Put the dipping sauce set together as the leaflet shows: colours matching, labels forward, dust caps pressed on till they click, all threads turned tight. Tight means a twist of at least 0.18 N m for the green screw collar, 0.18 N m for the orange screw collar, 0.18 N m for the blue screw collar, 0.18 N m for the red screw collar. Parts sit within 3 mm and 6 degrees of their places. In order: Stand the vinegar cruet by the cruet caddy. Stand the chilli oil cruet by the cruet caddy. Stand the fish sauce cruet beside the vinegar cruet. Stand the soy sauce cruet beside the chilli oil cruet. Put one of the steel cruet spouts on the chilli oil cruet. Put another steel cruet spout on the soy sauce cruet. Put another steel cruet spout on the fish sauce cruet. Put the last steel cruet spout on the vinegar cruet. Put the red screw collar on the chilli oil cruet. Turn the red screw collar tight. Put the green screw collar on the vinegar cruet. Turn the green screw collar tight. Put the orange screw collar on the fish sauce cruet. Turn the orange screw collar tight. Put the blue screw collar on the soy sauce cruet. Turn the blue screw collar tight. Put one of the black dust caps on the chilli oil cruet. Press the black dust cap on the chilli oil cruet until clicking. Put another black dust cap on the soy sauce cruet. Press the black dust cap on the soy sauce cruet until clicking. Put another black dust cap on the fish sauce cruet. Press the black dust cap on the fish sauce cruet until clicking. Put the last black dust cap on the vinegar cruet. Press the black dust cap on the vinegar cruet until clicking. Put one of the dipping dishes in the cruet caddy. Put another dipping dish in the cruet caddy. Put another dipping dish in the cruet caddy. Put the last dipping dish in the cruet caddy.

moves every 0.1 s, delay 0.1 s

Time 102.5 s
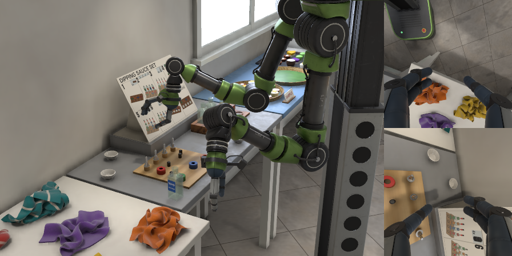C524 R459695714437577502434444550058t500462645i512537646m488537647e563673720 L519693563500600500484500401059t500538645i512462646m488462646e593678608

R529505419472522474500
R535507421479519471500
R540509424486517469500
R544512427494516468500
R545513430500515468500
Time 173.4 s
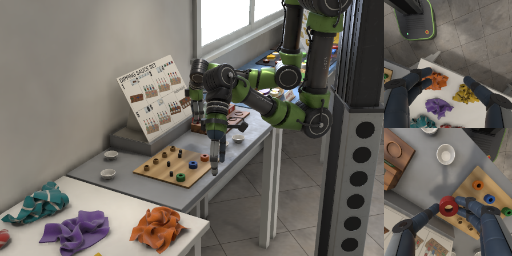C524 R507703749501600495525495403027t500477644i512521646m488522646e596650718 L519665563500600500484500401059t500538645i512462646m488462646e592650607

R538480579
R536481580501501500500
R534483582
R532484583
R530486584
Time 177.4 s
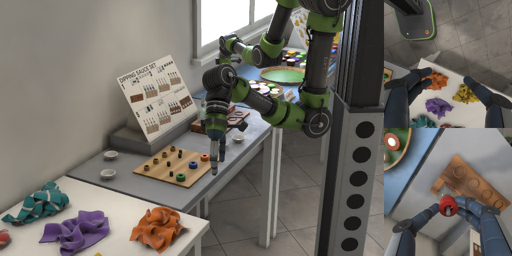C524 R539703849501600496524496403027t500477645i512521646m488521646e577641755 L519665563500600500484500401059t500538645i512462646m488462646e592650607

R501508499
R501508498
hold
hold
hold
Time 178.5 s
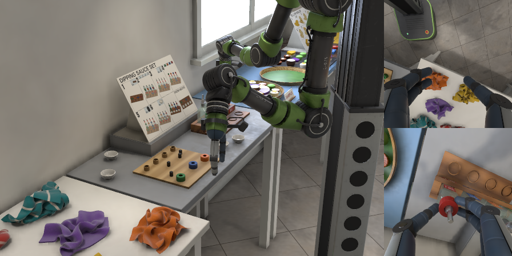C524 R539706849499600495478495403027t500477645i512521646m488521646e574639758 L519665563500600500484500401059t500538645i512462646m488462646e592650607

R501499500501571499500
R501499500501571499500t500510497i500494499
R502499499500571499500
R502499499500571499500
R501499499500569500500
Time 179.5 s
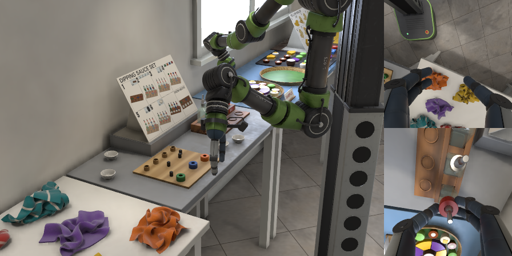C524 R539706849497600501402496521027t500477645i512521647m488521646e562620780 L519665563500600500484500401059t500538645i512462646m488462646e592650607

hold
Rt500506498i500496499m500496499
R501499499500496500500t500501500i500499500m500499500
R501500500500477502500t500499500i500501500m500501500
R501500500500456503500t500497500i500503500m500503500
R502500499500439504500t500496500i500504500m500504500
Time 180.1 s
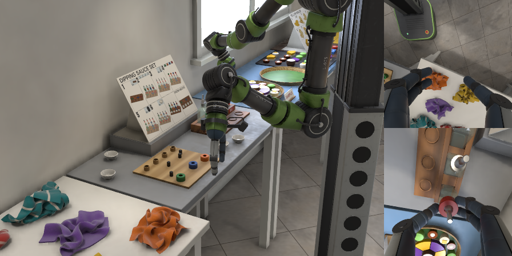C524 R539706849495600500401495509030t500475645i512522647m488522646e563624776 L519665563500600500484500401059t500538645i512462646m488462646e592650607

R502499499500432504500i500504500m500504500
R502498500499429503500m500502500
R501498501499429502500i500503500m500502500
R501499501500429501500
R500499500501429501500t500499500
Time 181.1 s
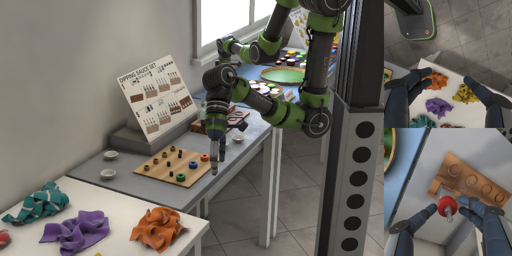C524 R539706849503599490520489403040t500471645i512528647m488528647e576639759 L519665563500600500484500401059t500538645i512462646m488462646e592650607

hold
hold
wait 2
Rt500505500i500494500m500495500
hold
Rt500505500i500494500m500494500
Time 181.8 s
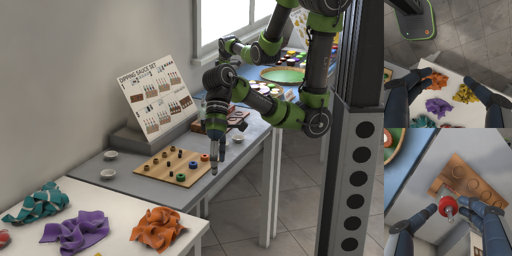C524 R539707849503599490524490404038t500472645i512527647m488527647e576639759 L519665563500600500484500401059t500538645i512462646m488462646e592650607

Rt500505500i500494500m500494500
Rt500499500i500499500m500494500
R501499499500503500500t500501499i500498499m500499499
R502499498500522500500t500505498i500495498m500497498
R502499498500543500500t500511497i500493498m500495498
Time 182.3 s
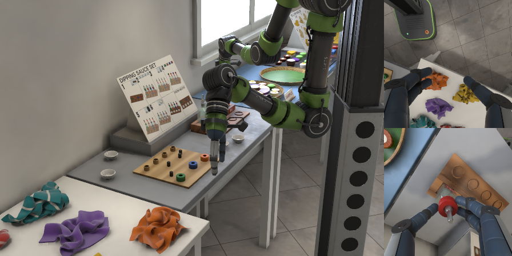C524 R539707849502599490519490402030t500475645i512521647m488521647e576639759 L519665563500600500484500401059t500538645i512462646m488462646e592650607

R502499499500561500500t500513497i500491498m500492498
R502499500500569500500t500512497
R502499499500572500500i500491497
R502499499501572499500t500510497
R502499498500572499500m500491497
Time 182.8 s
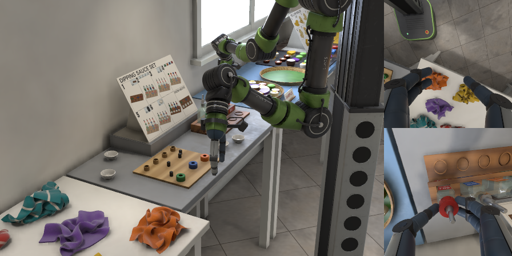C524 R539707849492599492433489426027t500477645i512521647m488521647e570635764 L519665563500600500484500401059t500538645i512462646m488462646e592650607

R502499498500572499500
R502499498500573499500
R502499498500573499500
R501499498500572500500
R501498498499572500500
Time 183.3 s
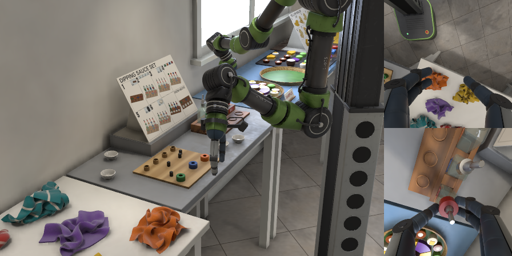C524 R539707849489599502401489510027t500477645i512521647m488521646e566626774 L519665563500600500484500401059t500538645i512462646m488462646e592650607

R501498498499572500500
R501498498499572500500
R501499498500572500500
R501499498500572500500
R500498498500572501500
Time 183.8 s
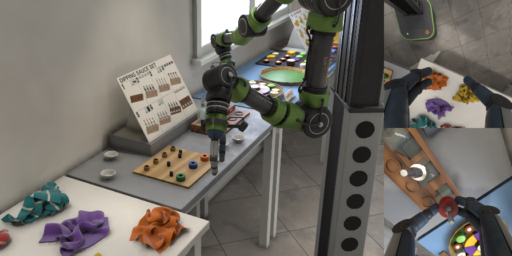C524 R539707849497599511467489594027t500476645i512521647m488521646e566616785 L519665563500600500484500401059t500538645i512462646m488462646e592650607

R500498498499572501500
R500499498500572501500
R500499499500573501500
R500499499500573501500
R500499499500572502500
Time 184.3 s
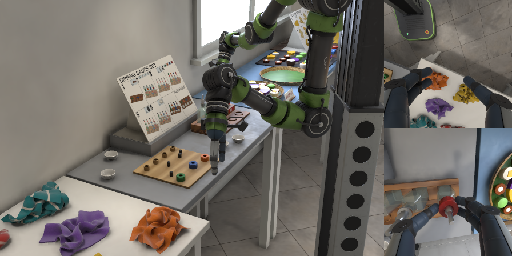C524 R539707849508599509563488576027t500476645i512521647m488521646e573625779 L519665563500600500484500401059t500538645i512462646m488462646e592650607

R501499499500572502500
R500499499500572501500
R501498499500572501500
R500498500501572501500
R501499500501572500500
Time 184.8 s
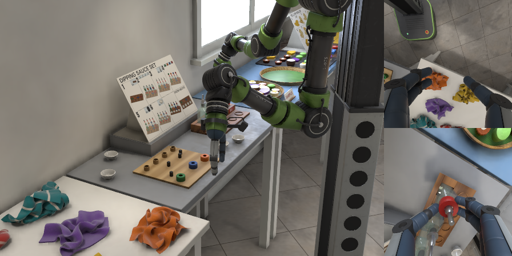C524 R539707849511599499599489495027t500476645i512521647m488521646e577633769 L519665563500600500484500401059t500538645i512462646m488462646e592650607

R501499500501570500500
R501498500502552500500
R500498500502529500500
hold
hold
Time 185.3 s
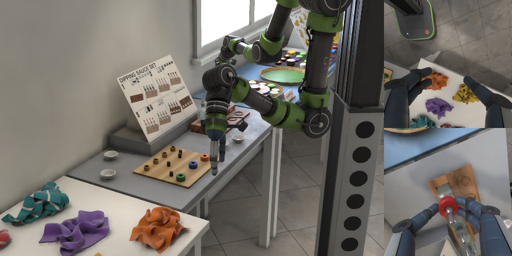C524 R538707849507599492569490428027t500476645i512521647m488521646e578638761 L518665563500600500484500401059t500538645i512462646m488462646e592650607

hold
hold
Rt500506499i500495499m500496499
R502499499500496500500t500501500i500499500m500499500
R502499498500477500500t500499500i500501500m500501500
R501499498500455500500t500498500i500503500m500503500
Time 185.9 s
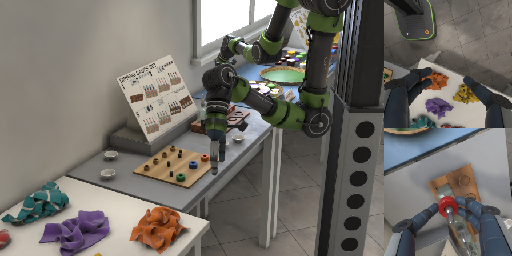C524 R539707849508599493573489432030t500475645i512522647m488521647e578638761 L519665563500600500484500401059t500538645i512462646m488462646e592650607

R500499498500438500500t500497500i500504500m500504500
R500499498500431500500t500497500i500504500m500504500
R500498498500428501500t500497500
R501498498499428501500t500499500i500503500m500503500
R500498498499428501500
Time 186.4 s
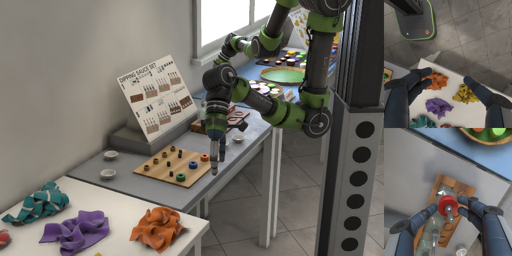C524 R539707849512599502599488508038t500471646i512526647m488526647e577634767 L519665563500600500484500401059t500538645i512462646m488462646e592650607

R501498498499428500500
R501498498499428500500m500501500
R501498498499428500500
R502498498499428500500
R502498498499428500500
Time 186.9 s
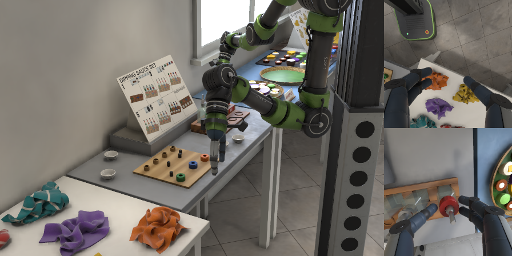C524 R539707849504599511534488593039t500471646i512528647m488528647e571621782 L519665563500600500484500401059t500538645i512462646m488462646e592650607

R502498498499428500500
R502498498499428499500
R502498498499428499500
R502498499500427499500
R502498499500427499500
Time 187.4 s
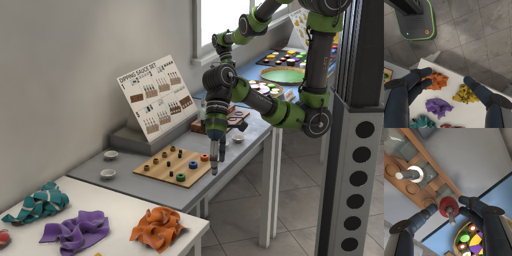C524 R539707849494599509446489583039t500471646i512528647m488528647e565615786 L519665563500600500484500401059t500538645i512462646m488462646e592650607

R502499499500428499500
R502499499500428499500
R501499499500428499500
R501499500501428499500
R501499500501428500500
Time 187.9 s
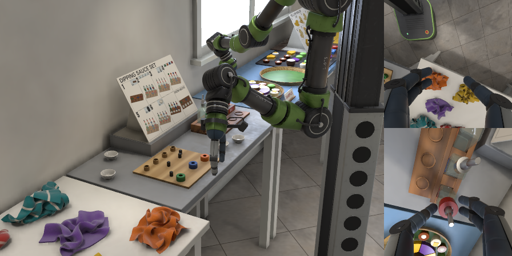C524 R539707849489599499401489496039t500471646i512528647m488528647e565625776 L519665563500600500484500401059t500538645i512462646m488462646e592650607

R501499500501428500500
R501498500501428500500
R501498500501428500500
R501499499501428500500
R500499499501428500500
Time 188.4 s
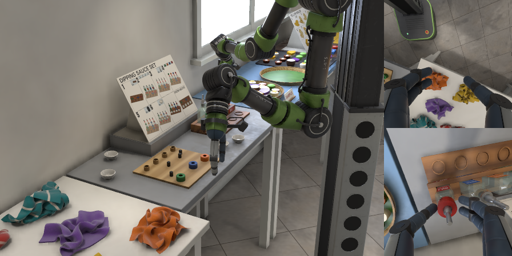C524 R539707849495599490452489413039t500471646i512528647m488528647e571635764 L519665563500600500484500401059t500538645i512462646m488462646e592650607

R500499500501432500500
R500498501502451501500
R501499501502473501500
hold
hold
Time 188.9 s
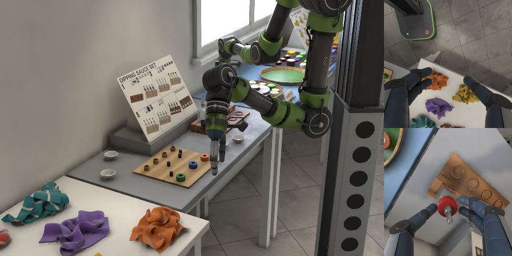C524 R539707849503600490524490403039t500471646i512528647m488528647e576639759 L519665563500600500484500401059t500538645i512462646m488462646e592650607

hold
R501499499500500500500
Rt500505500i500494500m500495500
hold
Rt500505500i500494500m500495500
R501499498t500500499i500494500m500495500
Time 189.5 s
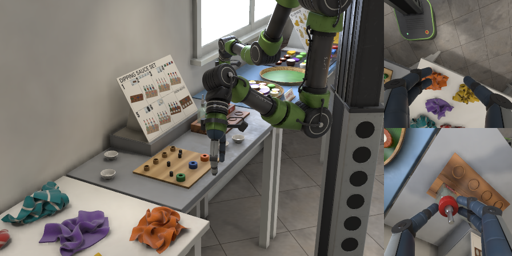C524 R539707849503600490524490403031t500475646i512524647m488523647e576639759 L519665563500600500484500401059t500538645i512462646m488462646e592650607

Rt500499500i500499500m500495500
Ri500499499m500495500
R501499499500511500500m500498500
R502499499500532500500t500505499i500495499m500498499
R502499499500553500500t500507498i500493499m500496499
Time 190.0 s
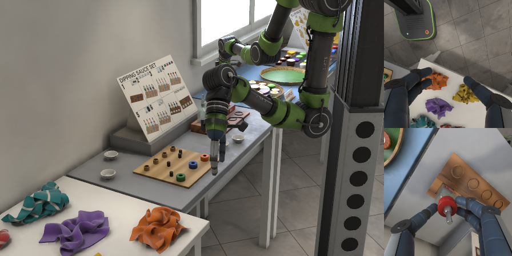C524 R539707849502599490519490402031t500473646i512522647m488520647e576639759 L519665563500600500484500401059t500538645i512462646m488462646e592650607

R502499499500566500500t500506498i500494499m500497499
R502499499500571500500t500506498i500494498
R502499499501572500500t500507498i500493498m500496499
R502499500501572499500t500508498i500492498m500495498
R502499499501572499500t500509498i500491497
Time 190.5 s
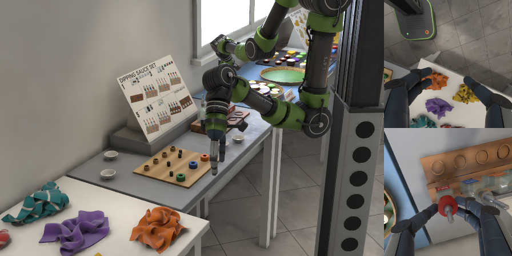C524 R539707849492599492433489427028t500475645i512521647m488519647e571635764 L518665563500600500484500401059t500538645i512462646m488462646e592650607

R502499499500572499500t500510497i500490497m500494498
R502499498500572500500
R502499498500572500500
R501499498500572500500
R501498498499572500500
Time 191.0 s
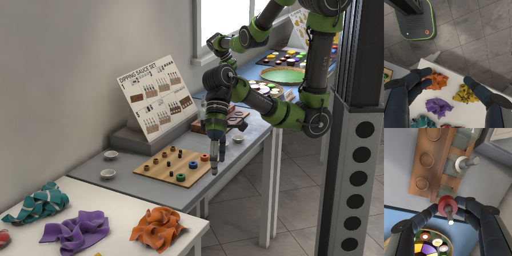C524 R539708849489599503403489520027t500475645i512521647m488519646e565625775 L519665563500600500484500401059t500538645i512462646m488462646e592650607

R501498497499572500500
R501498497499572500500
R501498498499573500500
R501498498499573500500
R500499498499573501500
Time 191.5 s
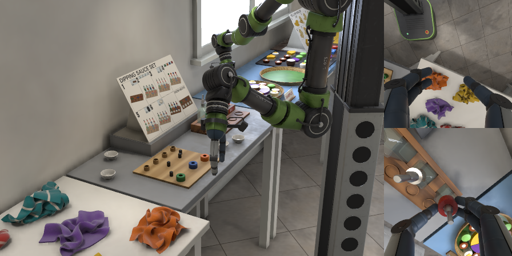C524 R539708849497599511467489594027t500475645i512521647m488519646e565616785 L519665563500600500484500401059t500538645i512462646m488462646e592650607

R500499498500572501500
R500499499500572501500
R500499499500572501500
R500499499500572501500
R500499499500572501500
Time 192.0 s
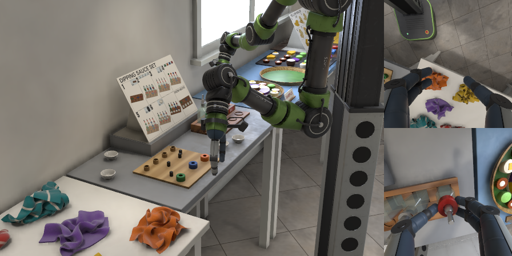C524 R539708849508599509563488576027t500475645i512521647m488519646e572623780 L519665563500600500484500401059t500538645i512462646m488462646e592650607

R500498499500572501500
R500498499500572501500
R501498500501572501500
R501498500501572501500
R501498500501572501500
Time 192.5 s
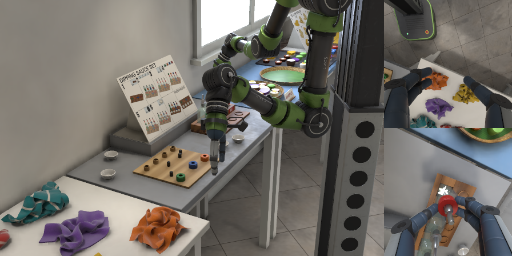C524 R539708849511599497596488475027t500475645i512521647m488519646e577636766 L519665563500600500484500401059t500538645i512462646m488462646e592650607

R500498500502562501500
R500498500502541501500
hold
Rt500509498m500491497
hold
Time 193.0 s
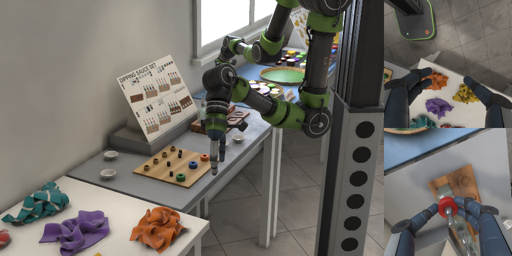C524 R539708849507599493568490428027t500475645i512519646m488521647e578638760 L519665563500600500484500401059t500538645i512462646m488462646e592650607

hold
Rt500508498i500494498m500493498
R501499499500497500500t500503499i500498499m500497499
R501499498500483500500t500499500i500501500m500501500
R501499498500467500500t500498500i500502500m500502500
R501499498500455500500t500497500i500503500m500503500
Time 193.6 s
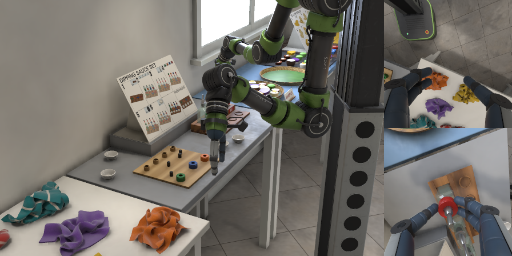C524 R539708849509599494579490439030t500474645i512520647m488522647e578638761 L519665563500600500484500401059t500538645i512462646m488462646e592650607

R500499499500449500500t500496500i500504500m500504500
R500499499500447500500
R500498499500449501500t500499500
R501498498500463501500t500502500
hold
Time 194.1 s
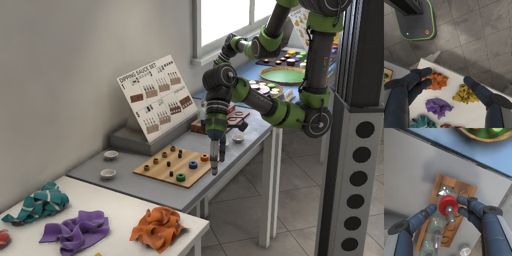C524 R538708849511599501599489504037t500471645i512525647m488526647e577634768 L519665563500600500484500401059t500538645i512462646m488462646e592650607

R501498499
R501498499499498500500
hold
hold
hold
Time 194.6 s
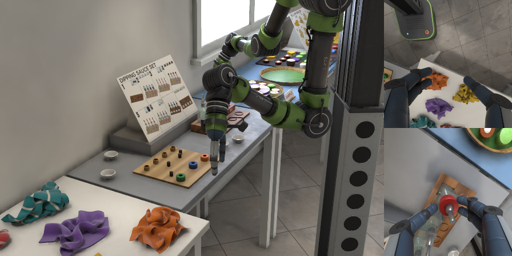C524 R539707849510599501599490511036t500472645i512525647m488526647e577633769 L519665563500600500484500401059t500538645i512462646m488462646e592650607

Rt500504501i500495500m500494500
hold
Ri500495500
Rt500500499i500500499m500494500
Rt500505499i500496499m500496499
Rt500515495i500489496m500490496
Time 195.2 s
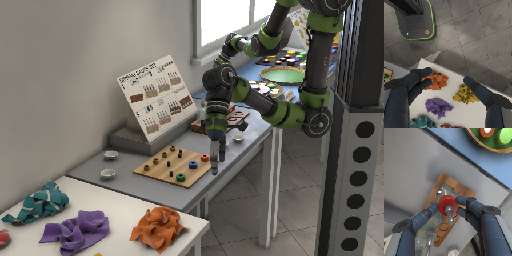C524 R539707849510599501599490511030t500474646i512523647m488520647e577633770 L519665563500600500484500401059t500538645i512462646m488462646e592650607

Rt500519493i500486495m500488495
Rt500518494i500486496
hold
R501499499501502500500t500516495i500485496m500488496
R501499500501516500500
R501499500500533500500
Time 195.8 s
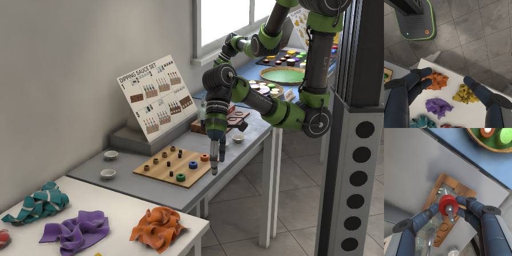C524 R539708849510599501599490510026t500477645i512522647m488519646e577634769 L519665563500600500484500401059t500538645i512462646m488462646e592650607

R501499500500546500500t500517494i500484495m500487496
R501499500500548500500t500519493i500483494m500485495
R500499500501535500500t500521492i500483494m500482493
R500499499501520501500t500523491m500481492
Rm500480492
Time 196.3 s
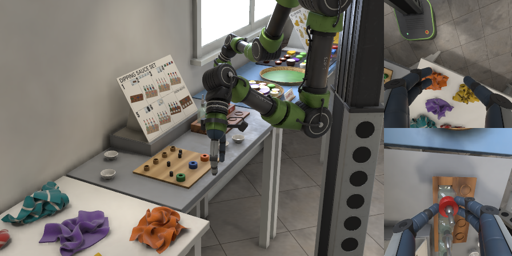C524 R539708849510599496590489458026t500477645i512520646m488521647e578637764 L519665563500600500484500401059t500538645i512462646m488462646e592650607

Rt500522491m500479492
hold
hold
R501499498500516500500
R501499498500528500500
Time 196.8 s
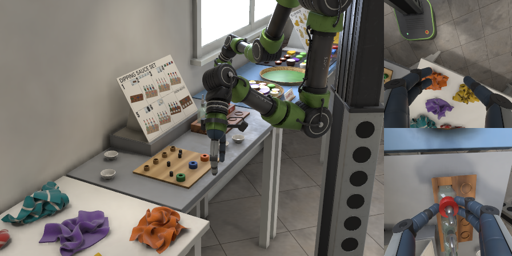C524 R539708849509599496587490452026t500477645i512520646m488521647e578637763 L519665563500600500484500401059t500538645i512462646m488462646e592650607

R501499498500528500500
hold
R500499498i500488496m500477491
hold
hold
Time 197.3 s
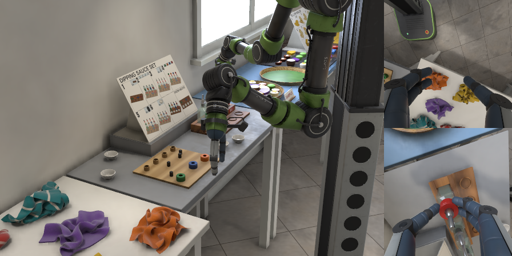C524 R539707850508600494574490433024t500478644i512516646m488523647e578638761 L519665563500600500484500401059t500538645i512462646m488462646e592650607

hold
Rt500511497i500495498m500487496
Rt500499500i500499500m500499500
Rt500498500i500501500m500501500
R500499497t500497500i500503500m500502500
R501494498t500497500i500504500m500503500
R501486498500501500500t500492500i500513500m500508499
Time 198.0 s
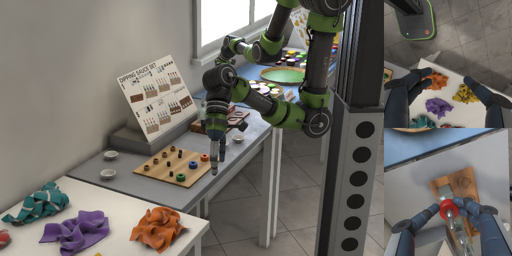C524 R538707849508600494573490433029t500476645i512517646m488525648e578638761 L519665563500600500484500401059t500538645i512462646m488462646e592650607

R501473499t500491500i500516500m500508499
R501462499t500494500i500514500m500506499
R501453499t500497501i500506501m500502500
R501450497500498500500
R500458490499491500500
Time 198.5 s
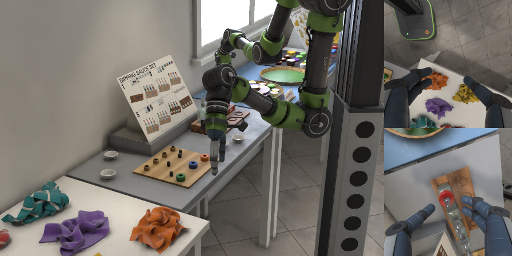C524 R538697849507600494573490432049t500467645i512534646m488533647e578639760 L519665563500600500484500401059t500538645i512462646m488462646e592650607

R499470480499480500500i500499500
R496485466499466500500
R494496454500453500500
R492503443500442500500
R492506437499435501500
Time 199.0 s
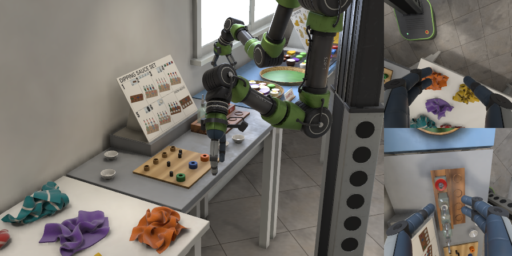C524 R537685840509599496591490459049t500466646i512533647m488533647e579641755 L519665563500600500484500401059t500538645i512462646m488462646e592650607

R491507433499431501500
R490508434499429501500
R485508438503430502500
R478508445506433503500
R469509455512437505500
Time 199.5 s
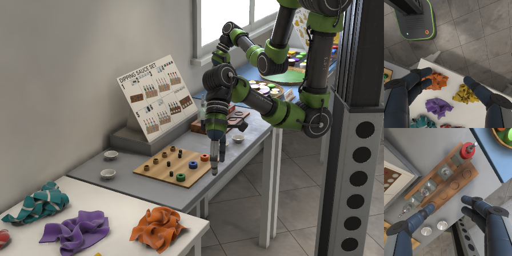C524 R533689812507599509581489558049t500466646i512533647m488533647e582646741 L519665563500600500484500401059t500538645i512462646m488462646e592650607

R462509462517440507500
R458509463521439507500
R457508460523437505500
R459507456524435502500
R463507452524434499500
